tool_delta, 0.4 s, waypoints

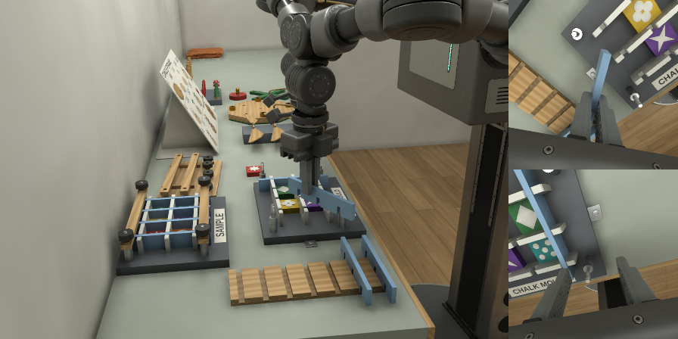R 120 438 1164, 10 99 0, -1 1 100, 57. L 94 412 881, 1 100 0, 79 0 62, 7. Base. Camera 1304, -1 39 92, 100 4 0

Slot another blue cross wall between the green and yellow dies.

R491629500501489506500 L605550500499501426493 B500500500
